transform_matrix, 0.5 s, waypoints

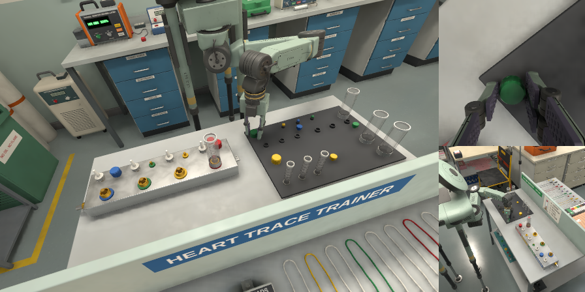R 535 37 30, 0 0 -100, 61 79 0, 33. Base. Camera 1040 -175 521, -69 11 -71, 26 96 -11
matrix: -0.794 0.607 0.001 0.535 0.607 0.794 -0.004 0.037 -0.003 -0.003 -1.000 0.030; gripper: 0.033
base: 0.000 0.000 0.000

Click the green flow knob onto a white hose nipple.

matrix: -0.794 0.607 0.002 0.535 0.607 0.794 -0.003 0.037 -0.003 -0.002 -1.000 0.030; gripper: 0.021
